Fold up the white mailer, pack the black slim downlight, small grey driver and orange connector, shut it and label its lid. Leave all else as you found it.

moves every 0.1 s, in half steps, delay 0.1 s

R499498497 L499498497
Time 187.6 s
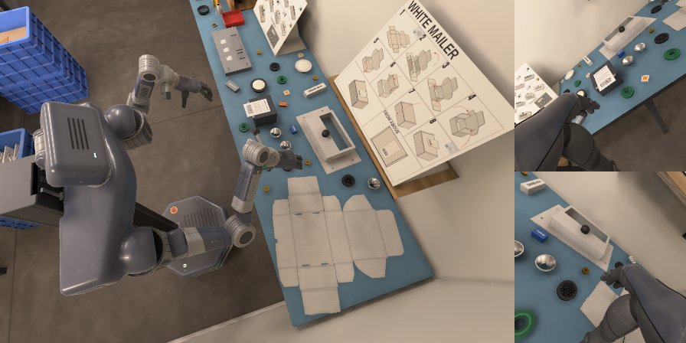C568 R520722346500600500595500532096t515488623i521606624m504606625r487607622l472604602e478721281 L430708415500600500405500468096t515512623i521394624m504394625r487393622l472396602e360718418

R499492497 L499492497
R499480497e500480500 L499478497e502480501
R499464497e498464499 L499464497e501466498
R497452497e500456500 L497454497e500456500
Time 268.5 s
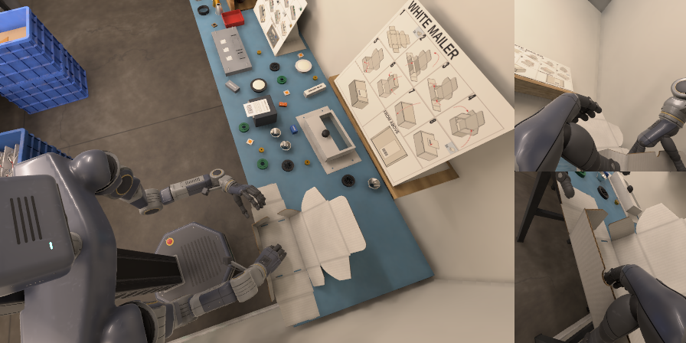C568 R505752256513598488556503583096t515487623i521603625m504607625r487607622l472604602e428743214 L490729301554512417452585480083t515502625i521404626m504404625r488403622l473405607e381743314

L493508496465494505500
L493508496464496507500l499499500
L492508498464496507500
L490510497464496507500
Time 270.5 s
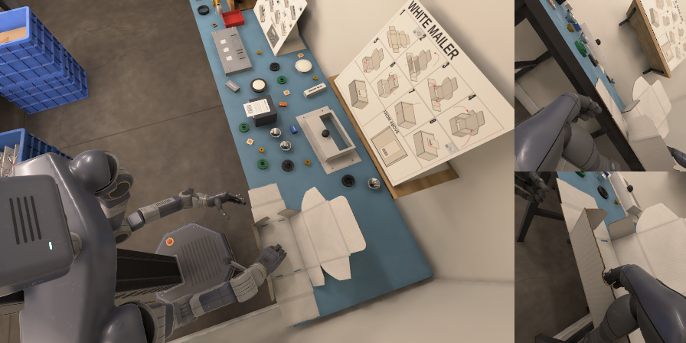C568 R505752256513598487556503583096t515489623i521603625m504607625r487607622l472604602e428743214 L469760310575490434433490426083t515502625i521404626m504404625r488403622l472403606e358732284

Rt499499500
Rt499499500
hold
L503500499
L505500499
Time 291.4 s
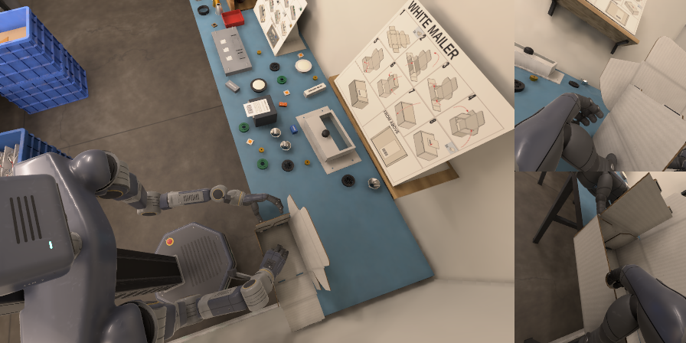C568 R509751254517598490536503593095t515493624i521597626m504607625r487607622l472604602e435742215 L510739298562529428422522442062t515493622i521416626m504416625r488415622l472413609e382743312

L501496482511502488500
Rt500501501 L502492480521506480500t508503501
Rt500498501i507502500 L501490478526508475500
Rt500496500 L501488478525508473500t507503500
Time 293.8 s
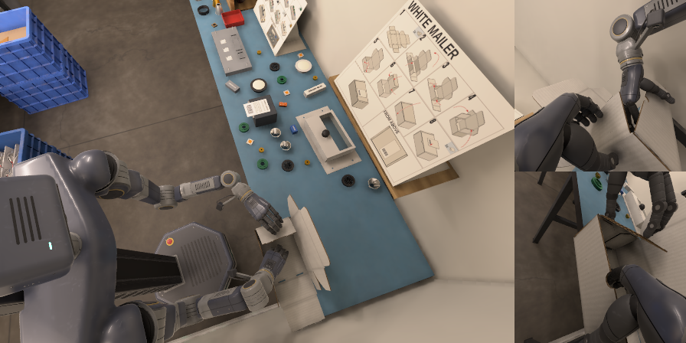C568 R509751254517598490536503593096t516488623i521598626m504607625r487607622l472604602e435742215 L507732286558566453464573558061t517492624i521415625m504416625r488417622l472416609e398741318

Rt499499500 L505508482537514500500
Ri506499500 L505510482536512502500
Ri507500499 L509512484535512499500t498494500i501501500
Ri507501499 L511516485536510498500t498495500i501499500m500499500
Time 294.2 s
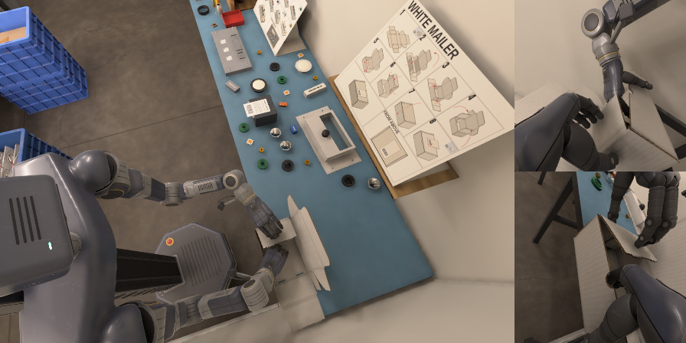C568 R509751254517598490536503593096t515487623i521598626m504607625r487607622l472604602e435742215 L507733284554578468469554579059t517492625i520418626m504418625r488421622l472419609e405739321

Ri507501500 L511518488537506496500t498496500
Rt500501500 L510520490538504494500t499496500i500498500
Ri507499501 L511524493536500493500t499497500
Rt500501500 L515528495536498493500t499496500
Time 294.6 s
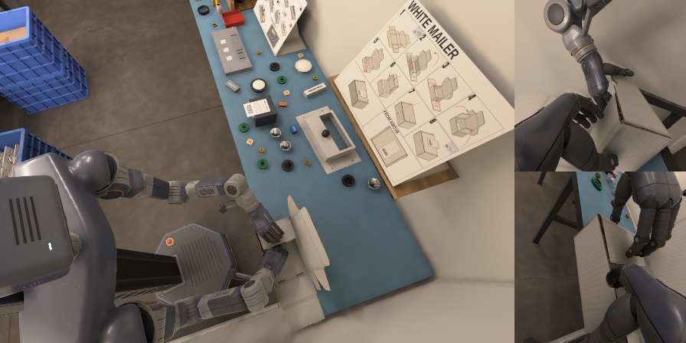C568 R509751254517598490536503593096t515488623i521598626m504607625r487607622l472604602e435742215 L509737283556582491474528593062t516494624i521416626m504417625r488421622l472419609e411737322

L519532499537496491500t500493500i500501500
L522532506533498491500t500487500i500505500m500502500
Rt500499500 L516526512520500493500
Ri507500500 L512518516t500486500i500507500m500503500r500501499l500501500
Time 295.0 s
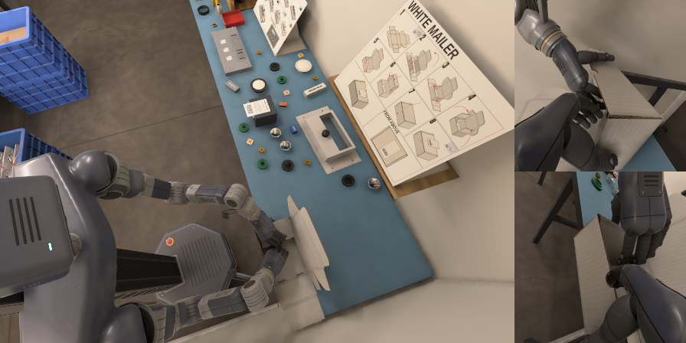C568 R509751254516598490536503593096t515488623i521598626m504607625r487607622l472604602e435742215 L512743284560579510474508596057t516490624i521417626m504418625r488421622l472419609e412737322

L512514516t500486499i500508500m500504500r500503499l500502500
Rt500501500 L512514516t500486498i500509499m500504499r500503500l500503500
Ri507500500 L510512515501500498500t500486498i500510499m500505500r500504500l500504500
L510512515t500485498i500510499m500505500r500505500l500505500
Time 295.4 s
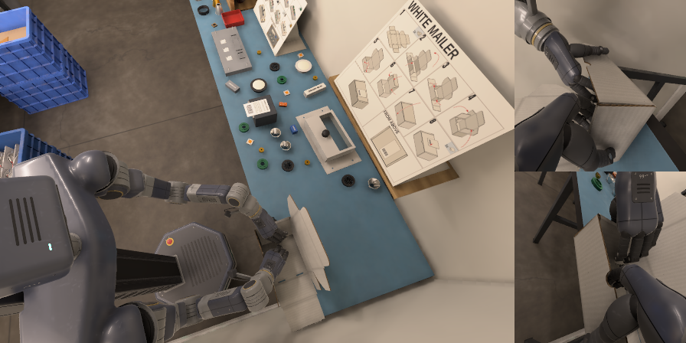C568 R509751254516598490536503593096t515488623i521599626m504607625r487607622l472604602e435742215 L514745287561579511474507596045t516482624i521423625m504423624r488424622l472421609e412737322

L511512513t500486498i500510499m500505500l500505500
L511512513t500485497i500510498m500506499r500504500l500505500
L509514512499500497500t500484497i500510498m500506499r500505500l500504500
L506514510t500485497i499510498m500505499l500504500
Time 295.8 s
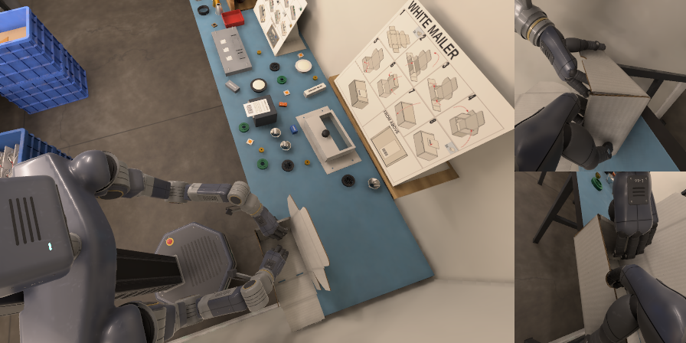C568 R509751254516598490536503593096t515488623i521598626m504607625r487607622l472604602e435742215 L515747289561578511474507596029t516474623i521431624m504430624r488429621l473428609e411737323

L502512508t501485496i499509498m500504499r500504500l500504500
L502512508t502485496i500509498m500504499r500504500l500504500
L503512511500500500500t502485496i500510498m500504500
L503512511t502485496i500512497l500502500
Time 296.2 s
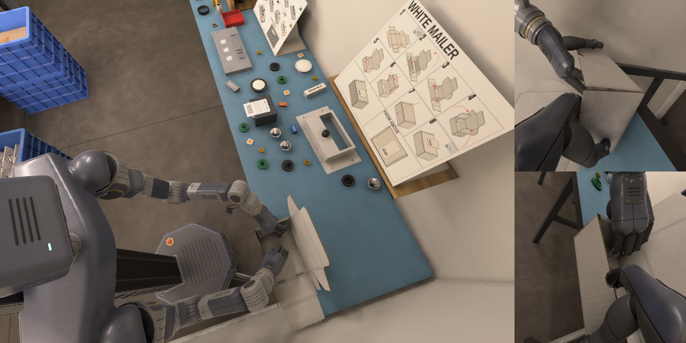C568 R509751254516598490536503593096t515488623i521599626m504607625r487607622l472604602e435742215 L515748291563577511474508596020t515469622i521433624m504435623r488435621l473433609e410737323

L502512513500500500500t502483495i499515496m500505499r500502500l500502500
L502512513t503482494i500517495m500506498l500502500
L503510511t503482494i500518495m500507498r500502500
L503508511502498501500
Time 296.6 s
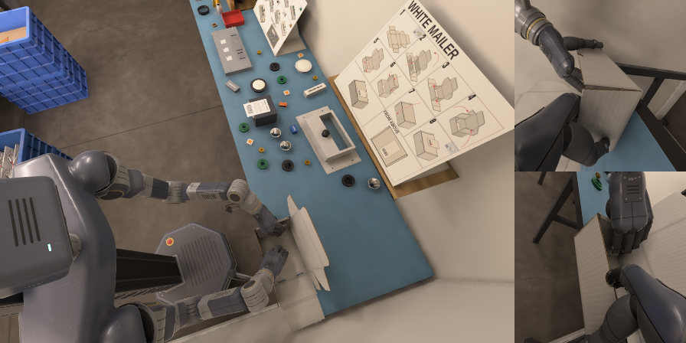C568 R509751254516598490536503593096t515488623i521599626m504607625r487607622l472604602e435742215 L514748291563577510475508596018t515467622i521432625m504435624r488437621l473435609e409738323

L503506511t503481493i499519494m501508497
Ri506498500 L503506511t503480493i499520494
Rt500500499 L503504511t503479492
L503502511t504478491i500521493m500509496
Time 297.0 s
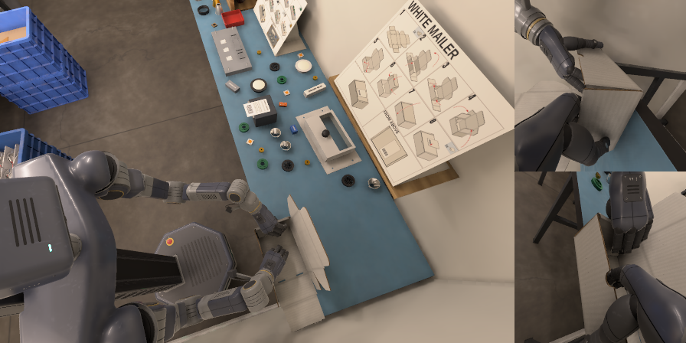C568 R509751254516598490536503593096t515488623i521599625m504607625r487607622l472604602e435742215 L514747291563577510475508596017t515466622i521433625m504435624r488437621l473435609e409738323

Rt500501500i506495502 L503500511
Rt500502500i506494502 L504498509t503475489i499522492m500511496r500503500l500503500
Rt500504501 Lt503475490
Ri506497501 Lt503474489i499518493m500509497l500503500
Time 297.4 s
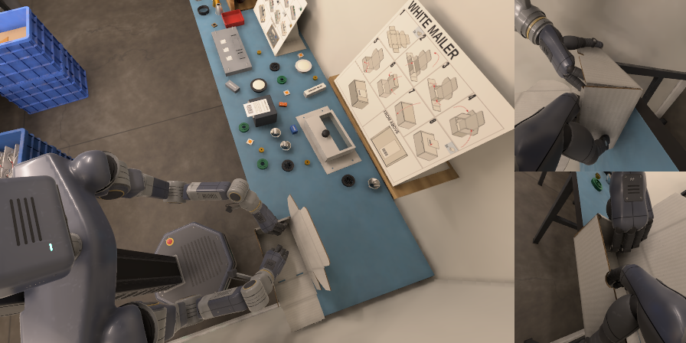C568 R509751254517598490536503593096t516490622i521597626m504607625r487607622l472604602e435742215 L515747293563577511474507596004t516461621i521442623m504442622r488440621l473438609e409737323

Lt503475488i499515494m500508497r500502500l500503500
Lt503474488i499517494m500509497r500503500
Lt503473486i499518493m501510496l500502500
Ri506498500 Lt504470485i500519492m501511496r501506498l500502500
Rt499500500 Lt504469484i499520491m501512495l500503500
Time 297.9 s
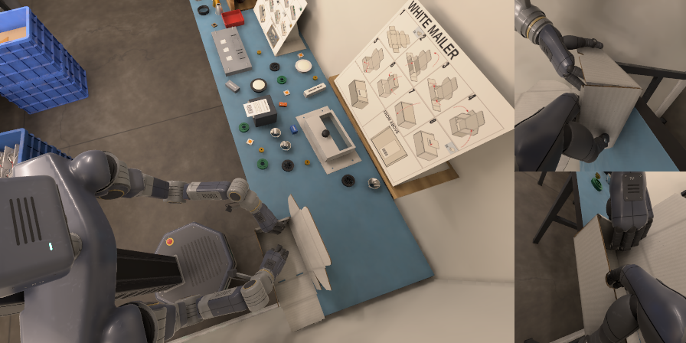C568 R509751254516598490536503593095t516492623i521598626m504607625r487607622l472604602e435742215 L514747292563577511474507596003t516461622i521443624m504443623r488442622l473441609e409737323

Ri506499500 Lt503469484i497519492r500506498
Ri506498501 L501506503t500475489i494513495m500508497r500503499
L500514504t499482493i494509496m500506497
Ri506497501 L501522505t498490497i495505498m500504498r500502499l501501500
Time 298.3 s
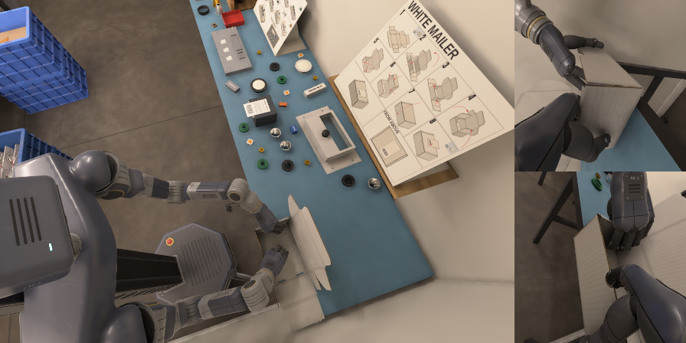C568 R509751254516598490536503593096t515492623i521598626m504607625r487607622l472604602e435742215 L515747292563577511474507596004t517462623i523444624m505444623r488443622l472442609e410737323

Rt500498500 L504528505t499492498i498504499r500502499
Rt500496500 L504530505t500493498i499503499m500503498l502502499
Ri506497501 L504530505t502494499m500503499r500501500l501501499
L503530506t502493498i500502499m500500501l500501500
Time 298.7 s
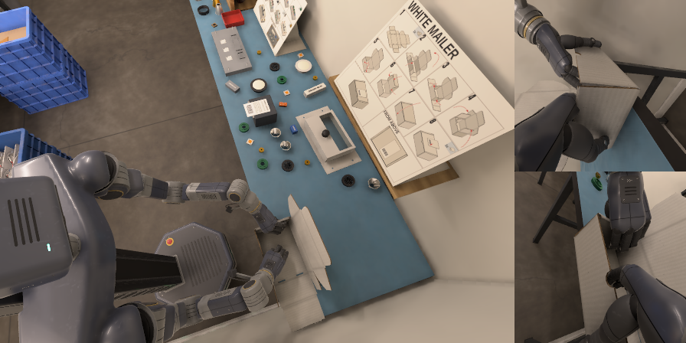C568 R509751254516598490536503593096t515489623i521599626m504607625r487607622l472604602e435742215 L515748292564576511474508596005t514464623i520443624m504443623r487443621l473443609e409738323

L503530506t502494499i501501500m500499502l499500500
hold
Ri506497500 L503528506t502495499l500501500
L503530506i500501500
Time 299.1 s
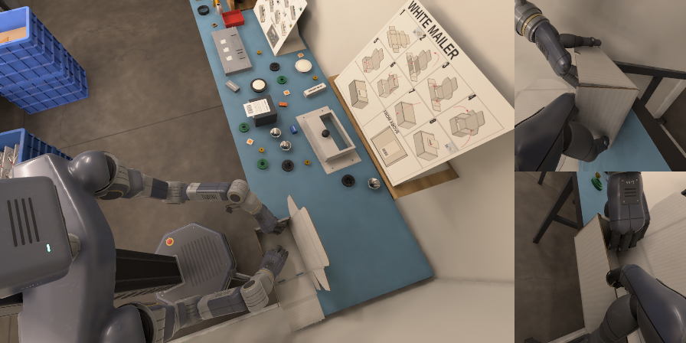C568 R509751254516598490536503593096t515488623i521599626m504607625r487607622l472604602e435742215 L515749292563577511473508596007t514464624i521443624m504442625r487443622l472442609e409738323

Ri507498500
Lt502496499
Ri506496501
Ri506495502
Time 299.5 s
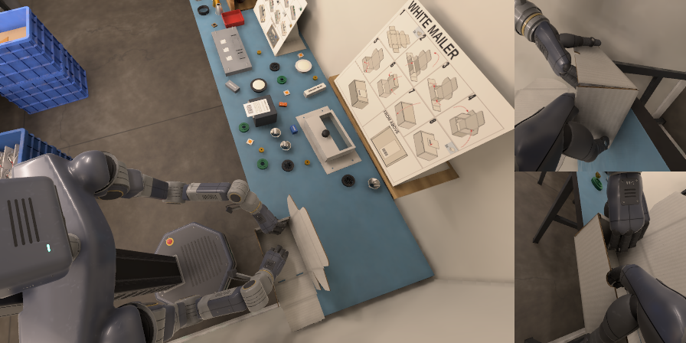C568 R509751254516598490536503593096t515488623i521600625m504607625r487607622l472604602e435742215 L515749292562577511473508596007t513465624i521443625m504442625r487443622l472443610e409738323

Ri506494502 Li500500499
Ri506493502
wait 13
Rt501500500
hold
hold
hold
Rt499500500
hold
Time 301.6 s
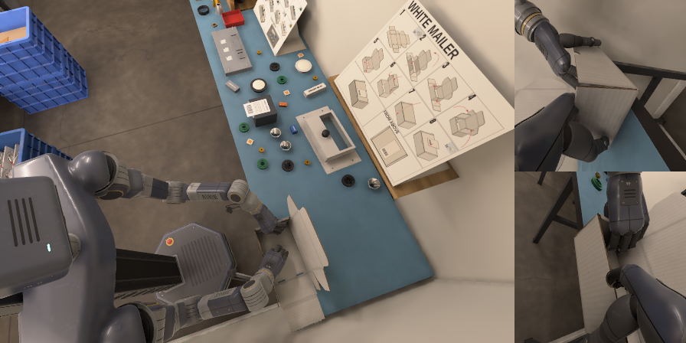C568 R509751254517598490536503593096t515488623i521599626m504607625r487607622l472604602e435742215 L515749292562578511473508596007t513465624i521442624m504442625r487443622l472443610e409738323

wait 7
Ri507494501
hold
hold
Rt500501500i506493502
Ri506492502
hold
Rt500499500
hold
Ri507493501
hold
R494518503 L503524506t503492498i499502500r500502499
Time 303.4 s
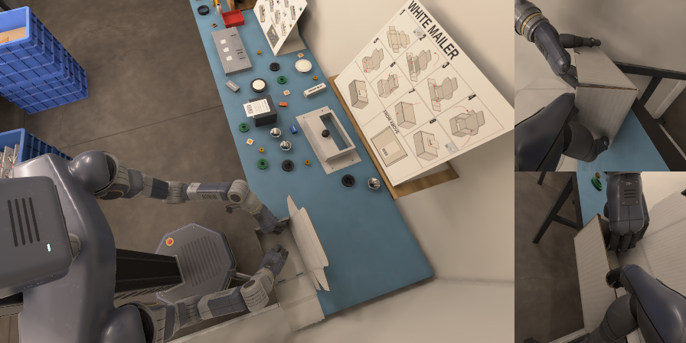C568 R509751254517598490536503593096t515487623i521598626m504607625r487607622l472604602e435742215 L515749292562578511473508596007t513465624i521442624m504442625r487443622l472443610e409738323

R494506503 L503516506t503490497i499503499m500501499
R493494505t500501500i506491502 L503508506t503489497i500504499m500502499l501502499
R495482504 L501502505i500504499
R493480512i502495501 L497498517l500501500
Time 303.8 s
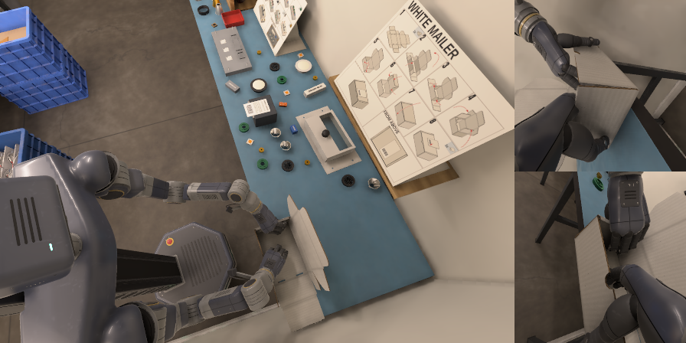C568 R508750254515598488536506593096t515488623i526596627m504607625r487607622l472604602e436742215 L515749292562578511473507596006t514464624i521443624m504443624r487443621l472443609e409738323

R488488530i497507499 L490500533t502490497i500505499
R481496542i495513497 L482500543i500506498m500503499
R480498546i495513497 L479500545t501492497l500501500
R480498546 L480502546t500493498i499505499m500502500
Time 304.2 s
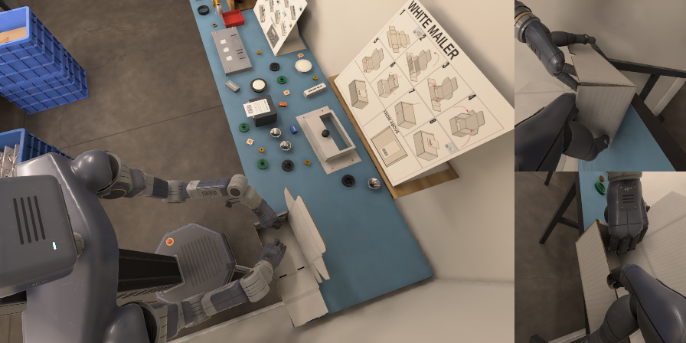C568 R506748260513598486534509593096t515488623i524598626m504607625r487607622l472604602e439742216 L513749298562577511473507596006t515463624i521442625m504443624r487444621l472444609e407738323

R481500545i498503499 L483502546r501501500
R483500546 L483502546t500493498i500503499m500501500
R483500546 L481502545t500492497i500504498l500501500
R481500545 L480502546t500490497i500505498m500502499
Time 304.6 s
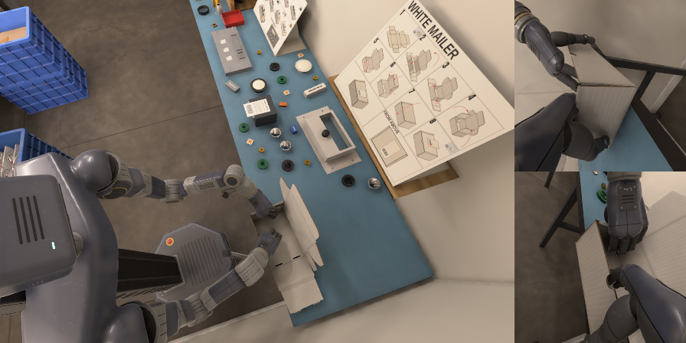C568 R502748270513598486534509593096t515488623i521606624m504607625r487607622l472604602e441741217 L510749308563577511474507596006t514464624i521443625m504443625r488444621l473444609e404739324

R481500545 L482502547t501489496i500506498
R483500546 L483502546
R483500546 L483502546i499507498m500503499l500501500
R481502545 L482502547t500489497
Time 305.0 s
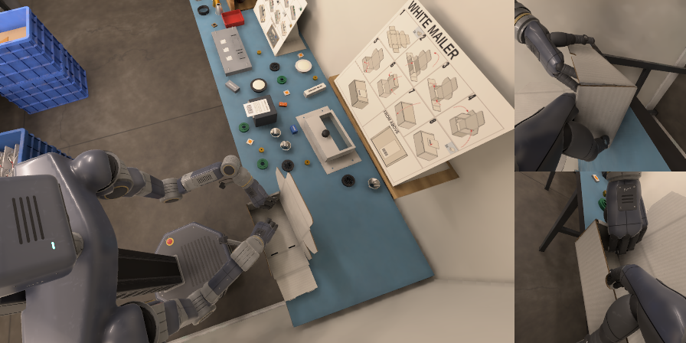C568 R499748280513598486534509593096t515488623i521606624m504607625r487607622l472604602e443741219 L506749318563577511474508596005t515463624i521443625m504443625r488444621l472445609e402739325

R481500545 L482502547
R481500545 L481502545
R481500545500498500500 L483502546
R486500536 L486502536
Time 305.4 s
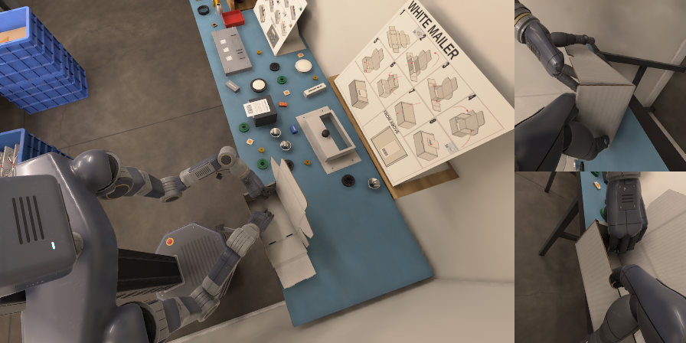C568 R495748291513598485534509594096t515488623i521606624m504607625r487607622l472604602e447740223 L501749330563577511474508596005t514463624i520442625m504444625r488444621l473446609e401739327

L492502518
L498502503
hold
hold
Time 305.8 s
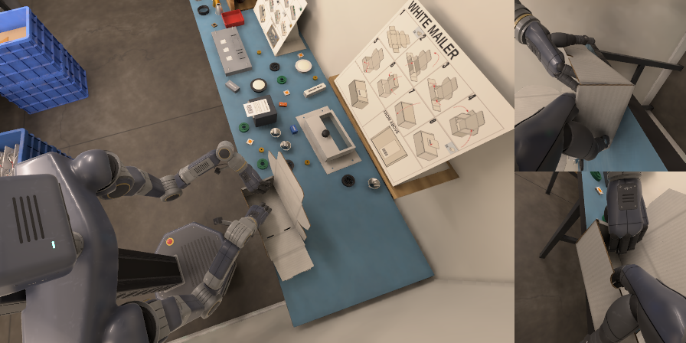C568 R494748295513598485534509594096t515488623i521606624m504607625r487607622l472604602e448739224 L500749333563577511474508596005t515463624i520442625m504444625r488445621l473446609e400739327

L500502500501500498500
Lt499490496i500508497m500502499
hold
hold
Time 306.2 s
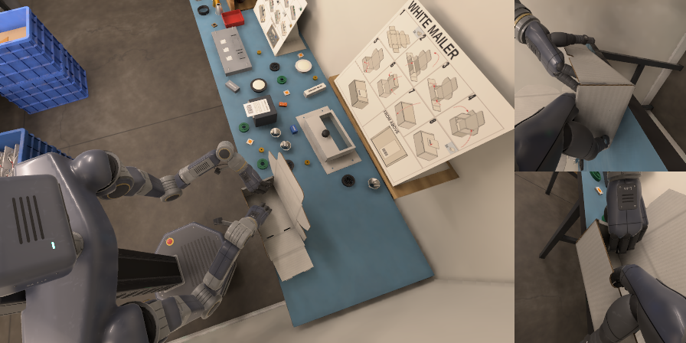C568 R494748295513598486534509594096t515488623i521606624m504607625r487607622l472604602e448739224 L500749333563577511473508596005t514463624i520442625m504444625r488445621l473446609e400739327

hold
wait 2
B500501499
B501507493
R500500500 B503519482
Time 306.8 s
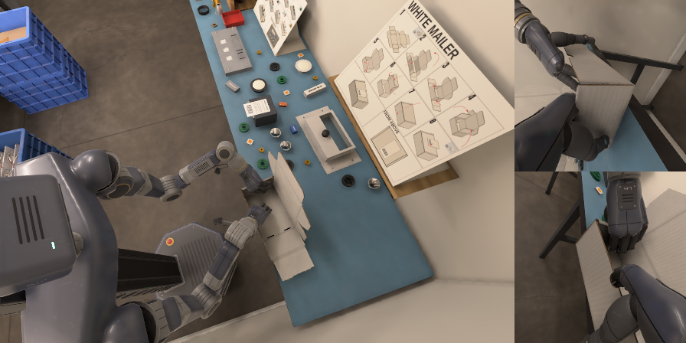C568 R494748294513598486534509594096t515488623i521606624m504607625r487607622l472604602e448739224 L500749333562577511473508596005t514463624i521443625m504444625r488445621l473446609e400739327

L499502502 B506532469
B508544458
B510552449
B511558444
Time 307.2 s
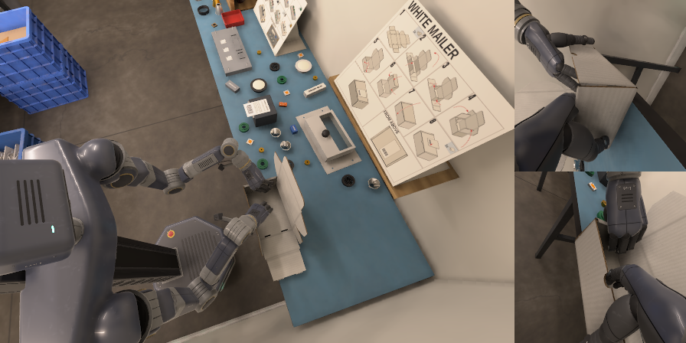C568 R494748297512598485542509590096t515488623i521606624m504607625r487607622l472604602e442739231 L504749335563577506482507598005t514464624i521443625m504444625r488444621l472445610e404739338

B512560441
B512559442
B511555446
Lt498489497 B510548453
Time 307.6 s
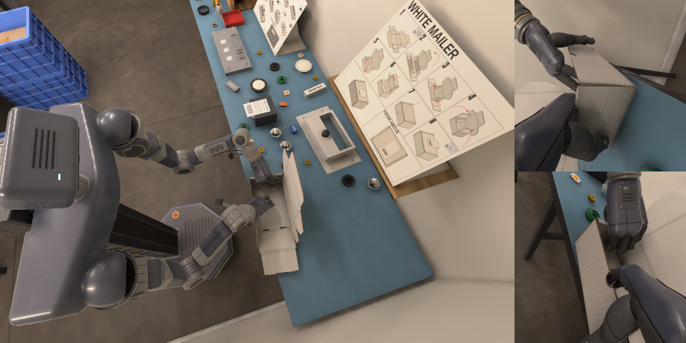C568 R495748305509598482559509581096t515488623i521606624m504607625r487607622l472604602e430739252 L512749341563577493501508600005t514464624i521443625m504444625r488444621l472446610e416739365

B508538462
B505526474
B502513487
R497498494
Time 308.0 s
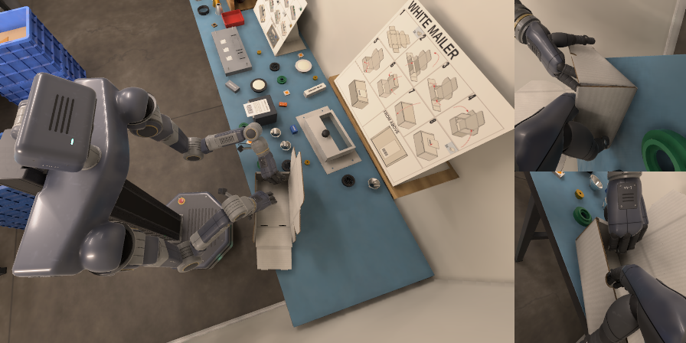C568 R496748309507598481566510574096t515488623i521606624m504607625r487607622l472604602e427739260 L517749343562577487511508599005t513464624i521443625m504444625r488444621l472445610e422739374

L499500494
hold
hold
hold
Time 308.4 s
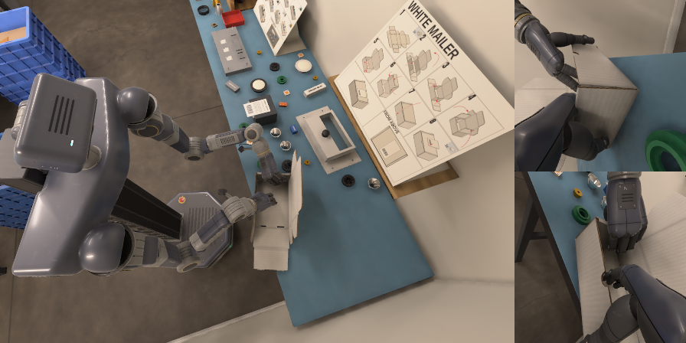C568 R496748308507598482567509574096t515488623i521606624m504607625r487607622l472604602e427739260 L517749342562577487512507599005t513464624i521444625m504444625r488444622l472444610e422739374

hold
hold
hold
L498498500500500500500
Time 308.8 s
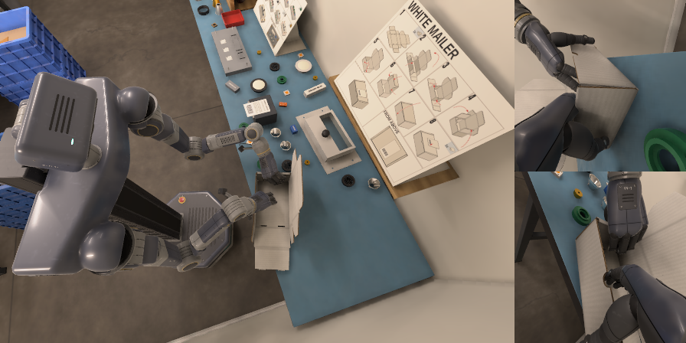C568 R496748309507598482567509574096t515488623i521606624m504607625r487607622l472604602e427739260 L517749342562577487512507599005t513464624i521444625m504444625r488444622l472445610e422739374

hold
Lt499489496i500506498m500501500
Lt499492497i500504499
hold
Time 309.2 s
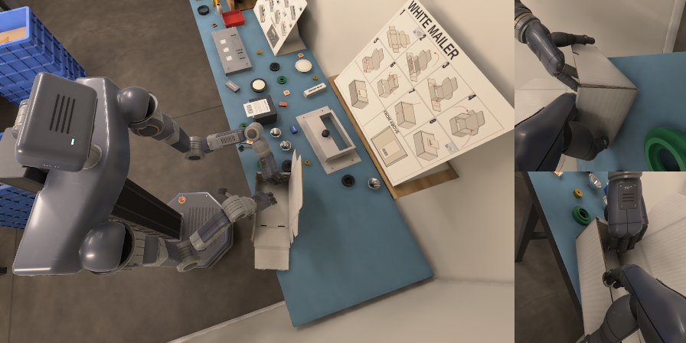C568 R496748309507598482567509574096t515488623i521606624m504607625r487607622l472604602e427739260 L517749342561578487512507599006t513464624i521444625m504443625r488444622l472445610e422739374

hold
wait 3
L498496500t500495499i500503499
L498494500t500499500i500501500m500501500r500501500l500501500
L498492500t500501500i500499500m500499500r500499500l500499500
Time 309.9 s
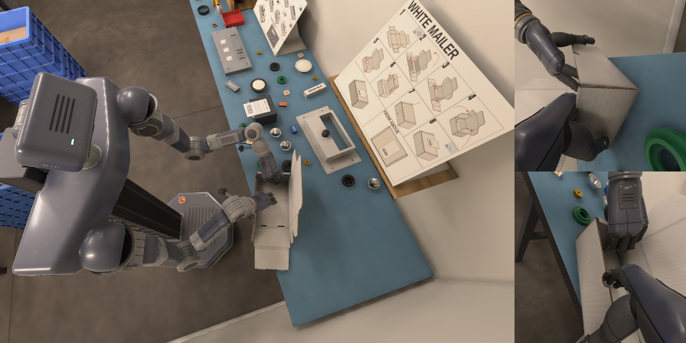C568 R496748309507598482567509574096t515488623i521606624m504607625r487607622l472604602e427739260 L517749342562578487512507599006t513465624i521444625m504443625r488444622l472445610e422739374

L498490500t500502500i500497500m500497500r500497500l500498500
L500490498t500502499i500496500m500495500r500495500l499496500
L500492498t500504499i500494500m500493500r500492500l500494500
L498494500t501508500i500491500m500491500r500490500l501487499
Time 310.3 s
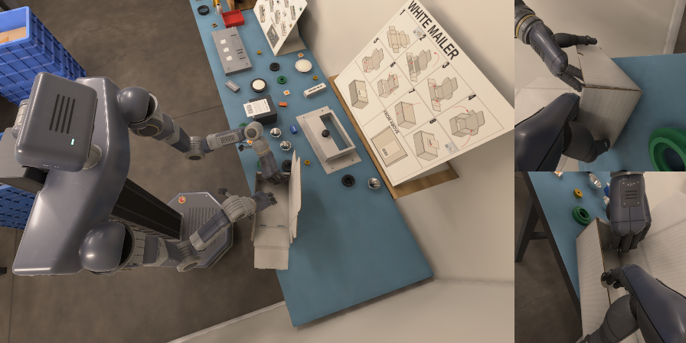C568 R496748309507598482567509574096t515488623i521606624m504607625r487607622l472604602e427739260 L517747342562577487512507599012t513468624i521441625m504441625r488441622l472442610e423739375

L498488500m500493500l501489499
L498468500t502504500i500495500
L498448500t501501500
L498438500
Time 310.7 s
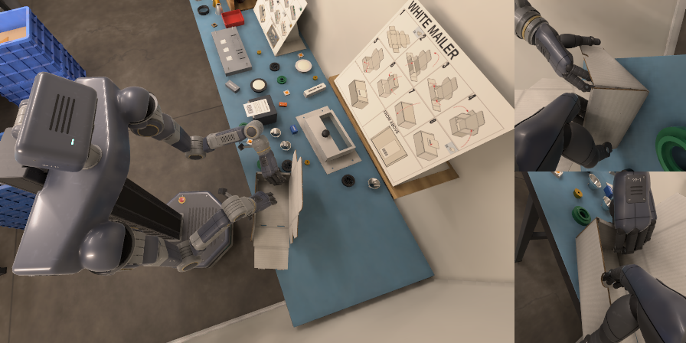C568 R496748309507598482567509574096t515488623i521606624m504607625r487607622l472604602e427739260 L517742342562577487512507599028t515475624i521432625m504432625r488431622l473429609e426738375

L496440497
L496462497
hold
hold
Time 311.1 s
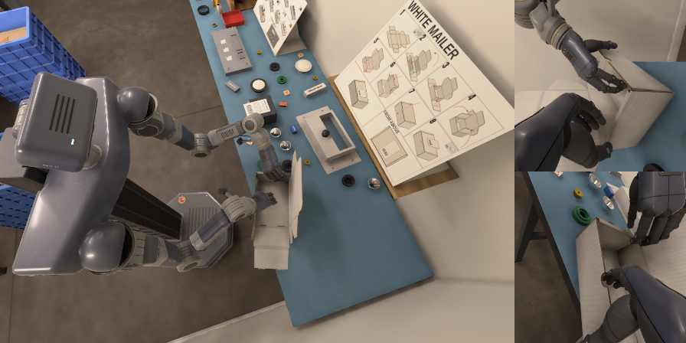C568 R496748309507598482567509574096t515488623i521606624m504607625r487607622l472604602e427739260 L517732342562577487512507599028t515475624i521432625m504432625r488431622l473429609e430736377

hold
hold
hold
L498498502
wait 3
